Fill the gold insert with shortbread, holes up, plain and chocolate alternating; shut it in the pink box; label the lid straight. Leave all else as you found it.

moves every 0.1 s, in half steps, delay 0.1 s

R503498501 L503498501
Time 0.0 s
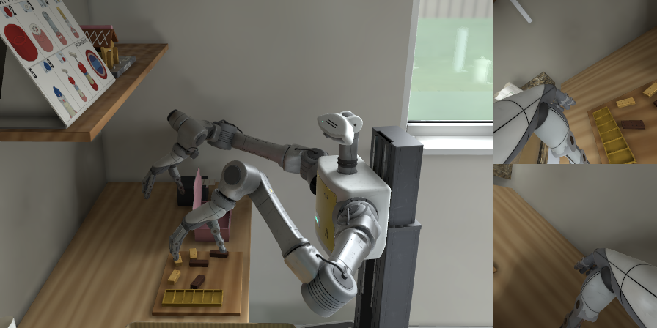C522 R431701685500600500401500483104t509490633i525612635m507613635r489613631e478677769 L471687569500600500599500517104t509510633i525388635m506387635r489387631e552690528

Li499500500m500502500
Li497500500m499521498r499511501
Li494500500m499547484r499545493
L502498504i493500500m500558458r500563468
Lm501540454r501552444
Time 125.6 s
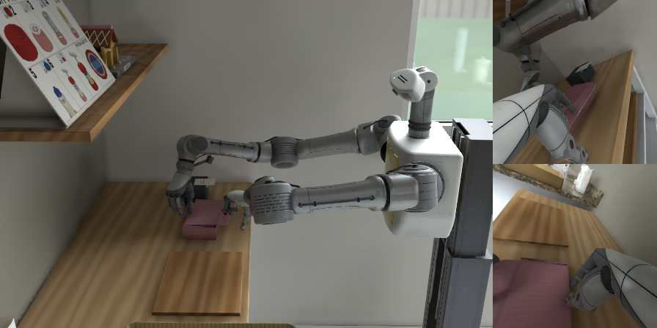C522 R449719685518598500443510418006t516535635i517568636m507547580r489543571e537678725 L491721677480596519568528432049t511494634i516404635m507453580r490456571e520652565

R495500498
R497506499t500500499
R502510499 L502506499498500496500
R504510500 L503514501496500495500
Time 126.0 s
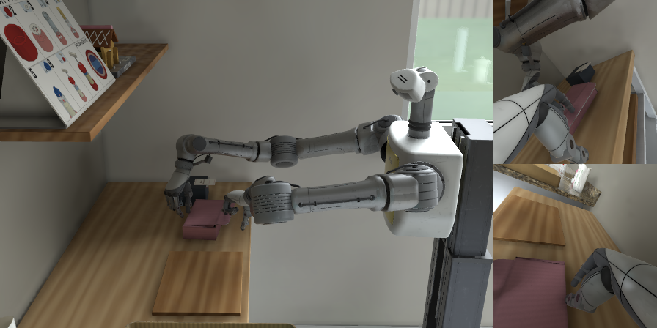C522 R447719686517598500442510419007t516534635i517568636m507547580r489543571e536677723 L491721677480596519568528432049t511494634i516404635m507453580r490456571e520652565

R504506500 L501518502496500495500
L498518501496500495500
R505506498t500498501 L496516500
L491516500
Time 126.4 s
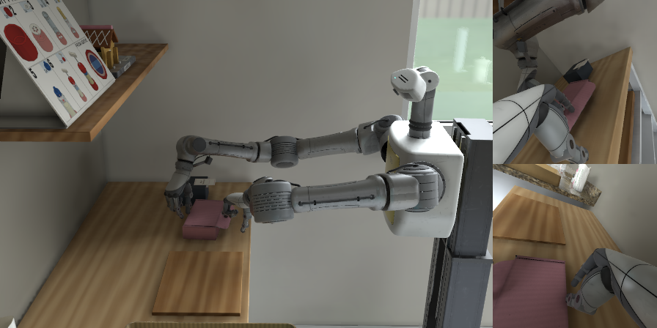C522 R447720686517599500442510419006t516535634i517568636m507547580r489543571e536677722 L491724677483597517569524432049t511494634i516404635m507453580r490456571e520652567

R508506499 L489514500500500500500
L489510500i501500501
L491510500500498500500
R504506500 L495510498
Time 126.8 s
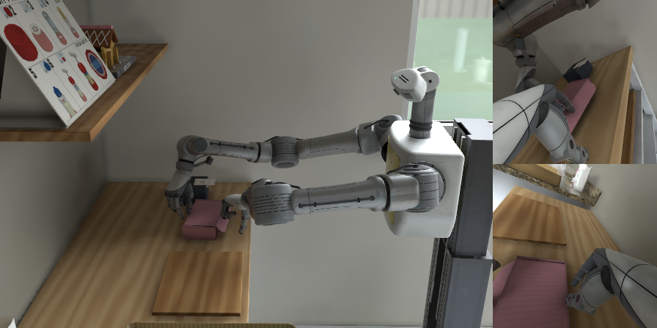C522 R448720686517599500442510419006t516535634i517568636m507547580r489543571e536678723 L490725677483597518568525431048t511494634i517407635m507453580r490456571e520654567

Rt500498501 Li499496500
L497510499497500497500i499496500
Li499495499
Li499495499
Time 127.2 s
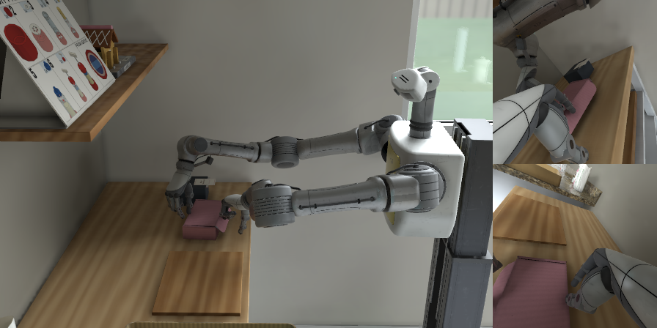C522 R448720686517599500442510419006t516535635i517568636m507547580r489543571e536678723 L490725677482597518568526432048t511494634i517407636m507453580r490456571e520655567

Rt500497500 Li499494499
Li498494500
hold
L495508498i498494500
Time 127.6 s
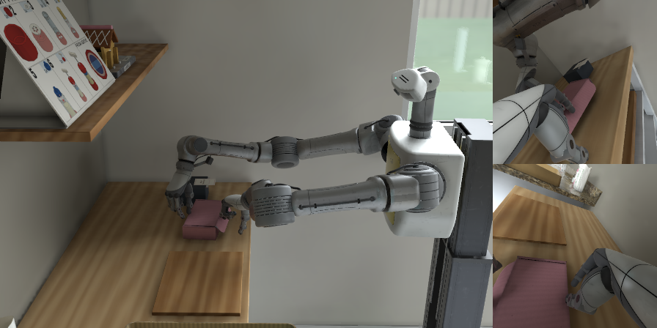C522 R448720686517599500442510419007t516534634i517568636m507547580r489543571e536678723 L490725677482597518568526431048t511494634i517406635m507453580r490456571e520655567

Li499493500e498492510
hold
hold
L501502497i498491499
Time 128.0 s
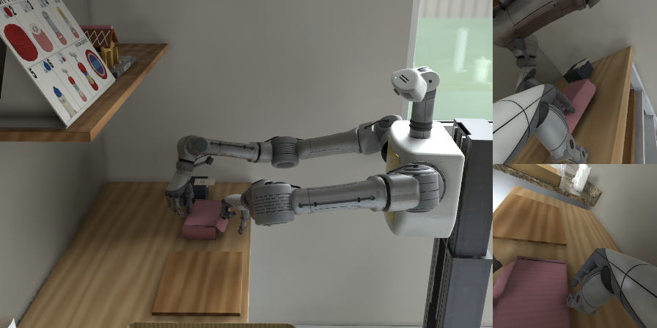C522 R448720686517599500442510419007t516534634i517568636m507547580r489543571e536678723 L490725677482597518568526431048t511494634i517407636m507453580r490456571e520654567

L509494496
L514486496
L514480498
L515484500i500498499
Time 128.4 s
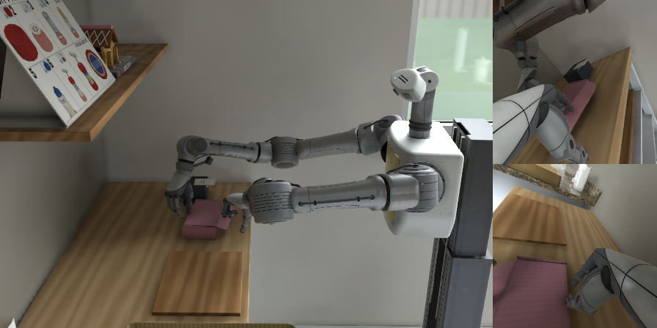C522 R448720685517599500442510419007t516534634i517568636m507547580r489543571e536678723 L491724677483597517569524432052t511494634i515399635m507453580r490456571e520652566

L514490498497498497500i501504500
L511502500i501506500
L504512500497500497500i501505501
R504508500 L498516501
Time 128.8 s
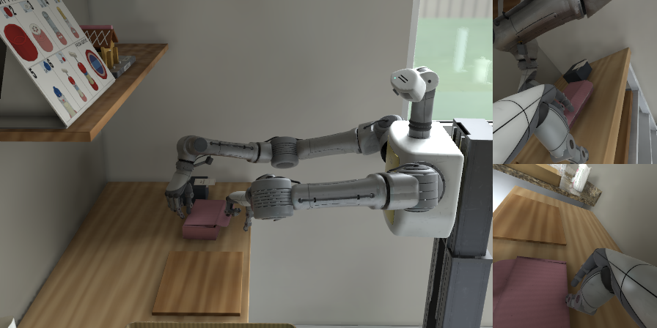C522 R448720686517599500442510419007t516534634i517568636m507547580r489543571e536678723 L494723676484597516570522432050t511494634i516403635m507453580r490456571e520650567

L494516501
R505510502t500498501 L489514500i500501500
L487512501
L486506502
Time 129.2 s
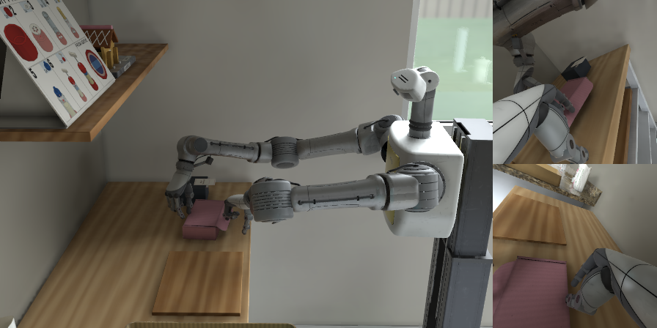C522 R448720686517599500442510419007t516535634i517568636m507547580r489543571e537678723 L492726677485598515569521431048t511494634i517405636m507453580r490456571e519652568

R506512499 L485502500501500502500e498502505
L485498500503500503500i499498500e500502500
Rt499496502 L486494498504498505500i499495500e500512496
R506512499 L488490497507498506500i498493499e501518493
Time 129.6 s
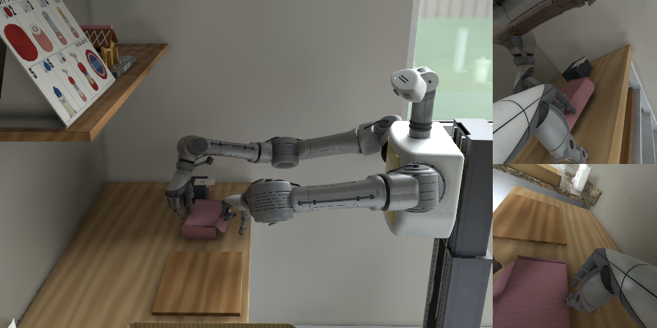C522 R448720686517599500442510419006t516535634i517568636m507547580r489543571e537678723 L490726677483597517569524431046t511494634i518410636m507453580r490456571e519652568

L490488498508498508500i498491499
Rt499495501 L493492499i497490499
Rt499495500 Li497490499
Li497490499
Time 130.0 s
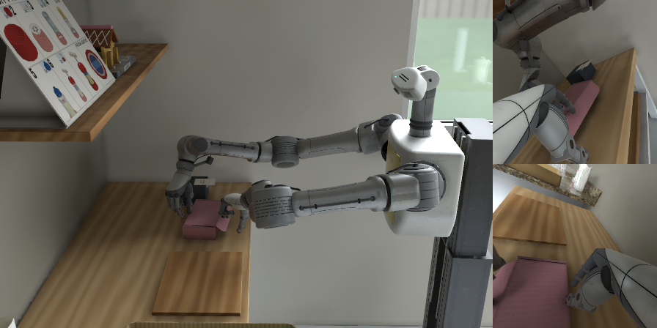C522 R448719686517599500442510419007t516534635i517568636m507547580r489543571e537678723 L488724677480596520568529432047t511494634i517408635m507453580r490456571e520655566

Li498490499
R504512500 L496502500500498500500i498490499
Li499490499
Rt500499500 Li499490499
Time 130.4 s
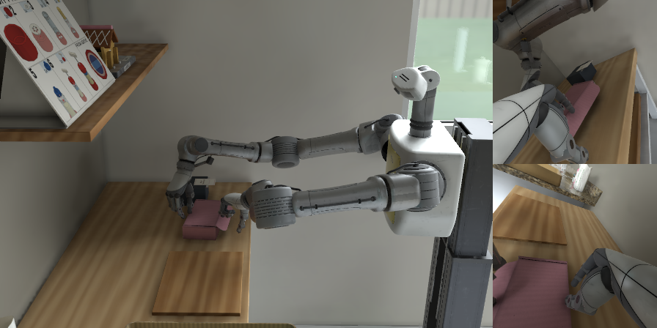C522 R448720685517599500442510419009t515532635i517568636m507547580r489543571e537678723 L488724677479596521568530433048t511494634i516406635m507453580r490456571e520655565

Li499490499
hold
Rt500500501 Li499490499
hold
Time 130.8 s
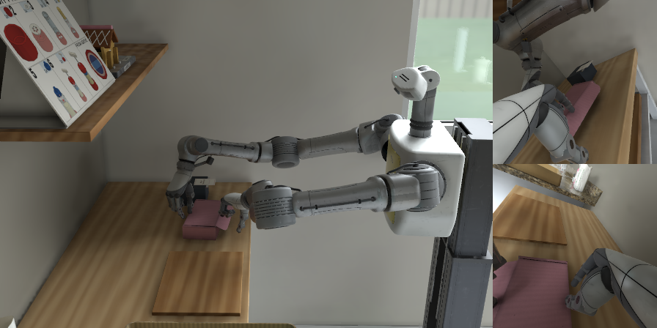C522 R448720686517599500442510419009t516532634i517568636m507547580r489543571e537678723 L488723677479595521568530433049t511494634i516404635m507453580r490456571e520655565

Rt500501501
Rt500501500 Li499497500
Li500498500
L504494500497500497500i500499500
Rt500501500 L511486500496500495500i500499500
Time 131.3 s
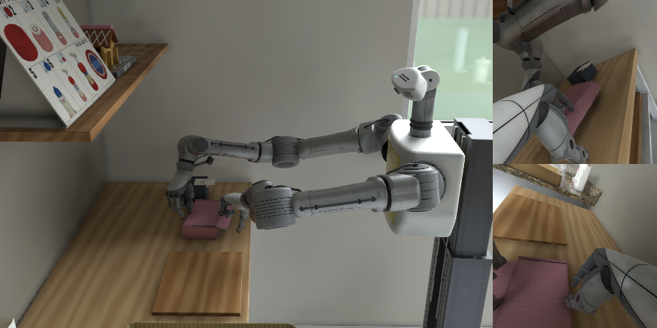C522 R448720686517599500442510419008t516533635i517568636m507547580r489543571e537678723 L488723677479595521568530433051t511494634i516400635m507453580r490456571e520656565

R504508500 L518482501495500494500i500502500
R504504500t501502500 L522484499491500491500i500504500
R504496498 L522494499491502491500i501504500
R502490499 L519500498492500492500
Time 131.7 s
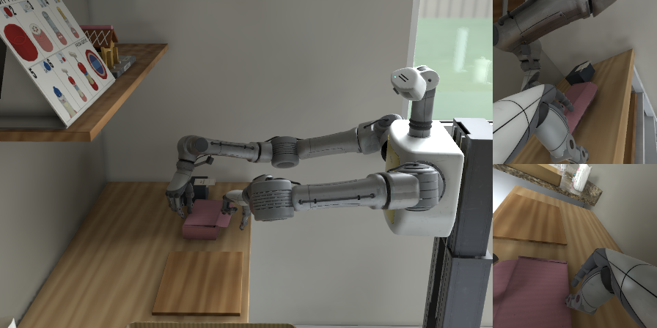C522 R448719686517598500442510419008t516533635i517568636m507547580r489543571e537678724 L491721677483597517569524432050t511494634i516401635m507453580r490456571e520649567

R499488498 L513502499493500494500i500502500
R496492500 L509502500
R497500499 L506502499497500499500
R502508499 L502502499i500501501
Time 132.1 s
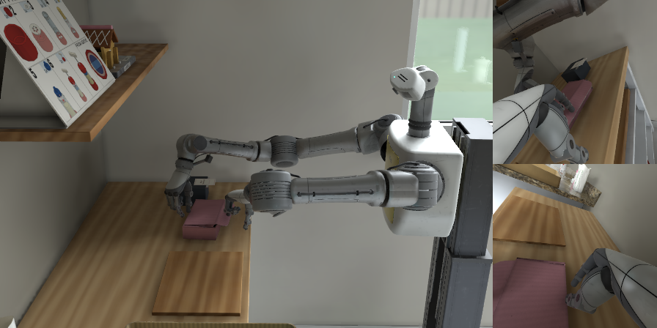C522 R447718686517598500442510419007t516534635i517568636m507547580r489543571e536677723 L494721677487598513570518431049t511494634i516404635m507453580r490456571e519646569

R504510498 L498508501496500495500
R504510498 L496516502492500492500
L494518501492500492500
R504508500 L487516501495500494500e499488522
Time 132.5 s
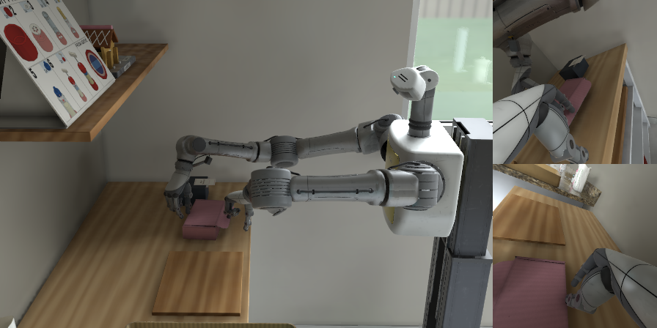C522 R447720686517599500442510419007t516534635i517568636m507547580r489543571e536677722 L494724677490599509570514430049t511494634i516405636m507453580r490456571e519644571

L483514501496500495500e499490518
L483512501
R504508498 L485508500i500500499
Rt500499500 L485508500i500498499
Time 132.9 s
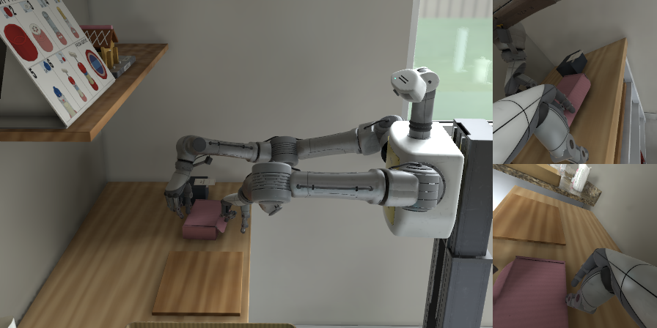C522 R447720686517599500442510419007t516535634i517568636m507547580r489543571e536677722 L491726677493600507570509429048t511494634i516407636m507453580r490456571e519643574

L486504498501498502500i499496499
L489498496504498505500i498493500
Rt500499500 L493492494507498506500i498491500
R505506498t500498500 L498488496508498508500i498490500
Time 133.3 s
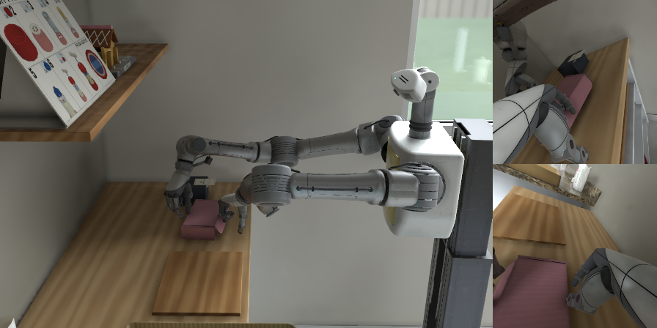C522 R447720686517599500442510419006t516535634i517568636m507547580r489543571e536677722 L489726678492599508570512430046t511494634i517410635m507453580r490456571e519644573

L499490498505498506500i498490499
Rt500498500 Li498490499
L498498501501500502500i498490499
hold
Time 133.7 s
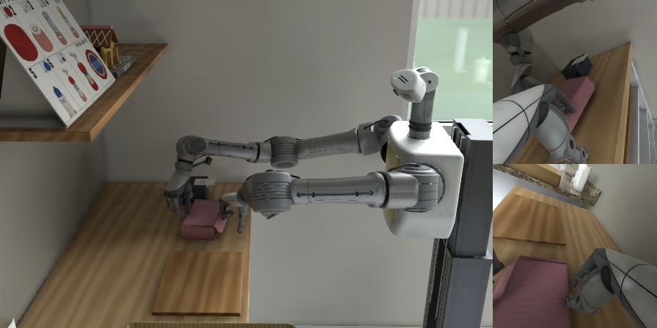C522 R447720686517599500442510419007t516534634i517568636m507547580r489543571e536678722 L488725677488599512570517430048t511494634i517407636m507453580r490456571e519647571

Rt500498501 Li498491499
hold
hold
L506492499
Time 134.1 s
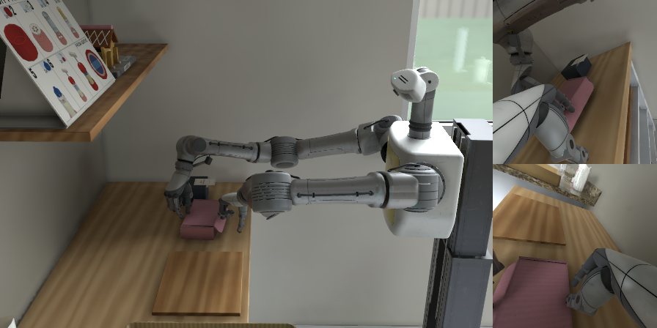C522 R447720686517599500442510419007t516534634i517568636m507547580r489543571e536678722 L488725677488599512569517430049t511494634i516404636m507453580r490456571e519647570

Rt500498501 L515488500t500502500i499490498
R504500498 L517486503503502503500t499506500i499488498
R502492499 L514488511509510505500t499507500i501490499
R499488498 L507494525516520511500i501500501
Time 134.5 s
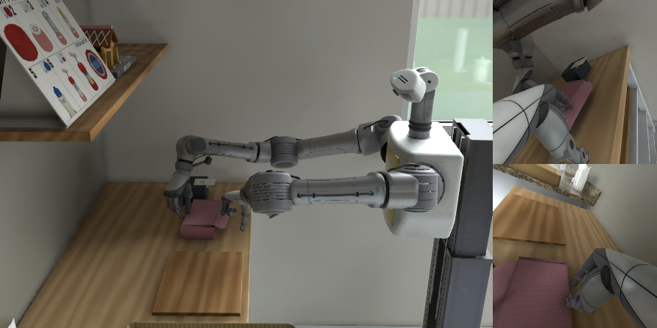C522 R447719685517598500442510419007t516534634i517568636m507547580r489543571e536677722 L491723678487598514568519429059t511498634i515392634m507453580r490456571e519647570

R497488499 L503498536522528514500i501505502
R495492498t500501500 L501498541524534515500t500501500i501506501
R494498501 L501500541525534517500
R496504502 L500500535523530516500
